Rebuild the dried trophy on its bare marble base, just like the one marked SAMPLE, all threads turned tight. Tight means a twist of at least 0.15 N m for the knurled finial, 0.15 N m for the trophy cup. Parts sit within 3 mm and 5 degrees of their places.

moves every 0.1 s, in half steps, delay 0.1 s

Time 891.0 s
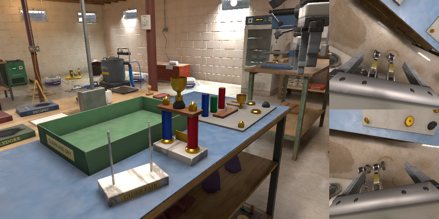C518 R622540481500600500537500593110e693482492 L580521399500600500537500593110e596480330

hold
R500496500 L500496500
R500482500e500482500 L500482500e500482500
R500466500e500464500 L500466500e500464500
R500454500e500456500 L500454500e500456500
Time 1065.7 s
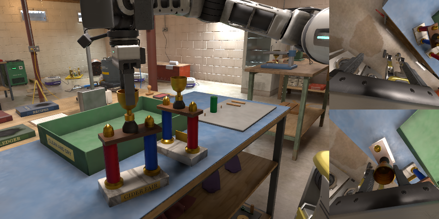C518 R471540391500600500469500595051e527483437 L485500311500600500520500598110e529471260

hold
R503502499500508500500
R503502499500548500500
R503502499501590498500
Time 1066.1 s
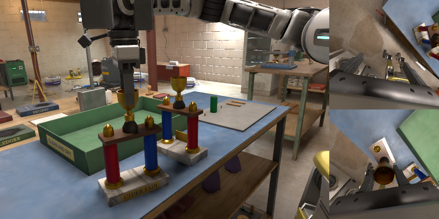C518 R471540391500600500476500597051e527483438 L485501311500600500520500598110e529471260

R503502499501610498500
R503502499500614500500e505484493
R503502499500614500500
R503502499500614500500
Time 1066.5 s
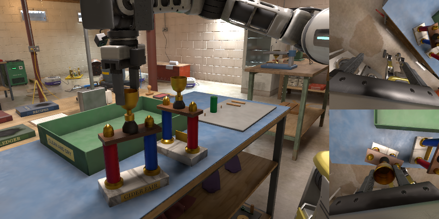C518 R471540392500600500563500578051e528480436 L485501311500600500520500598110e529472260

R503502499500614500500e504482491
R503502499500614500500
R503502499500614500500
R503502499498614499500
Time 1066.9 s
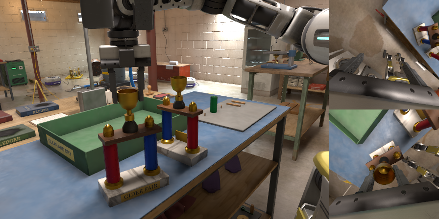C518 R472540392500600500600500503051e529476434 L485501311500600500520500598110e529472260

R503502499500614500500e505480489
R503502499500614500500
R503502499500614500500
R503502499500614500500
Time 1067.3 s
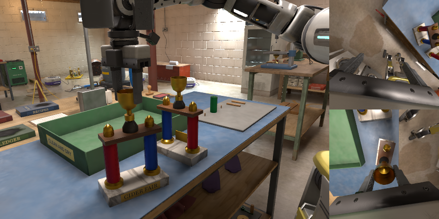C518 R472540392500600500567500426051e530473432 L485501311500600500520500598110e529471260

R501502498500614500500
R501502498498614499500
R501502498498614499500e499500497
R501502498500614500500
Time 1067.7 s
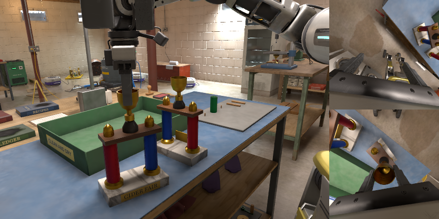C518 R472541391500600500487500401051e531471430 L485501311500600500520500598110e529471260

R501502498498614499500e499502502
R501502498498614499500
R501502498500614500500e499504502
R501502498500614500500
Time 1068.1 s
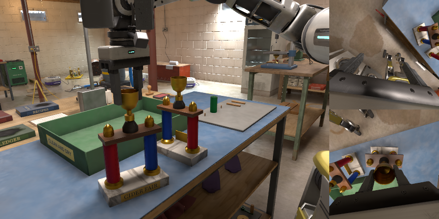C518 R472541391500600500416500445051e531471430 L485501311500600500520500598110e529471260

R501502498500614500500e499504502
R501502498500614500500
R500502500500614500500
R500502500500606500500
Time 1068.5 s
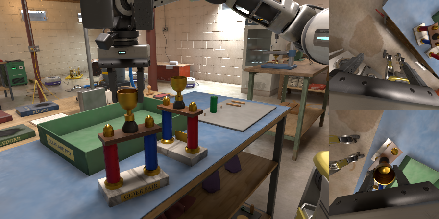C518 R472541391500600500404500529051e531470429 L485500311500600500520500598110e529472260

R501502498500566500500
R501502498500524500511
hold
hold
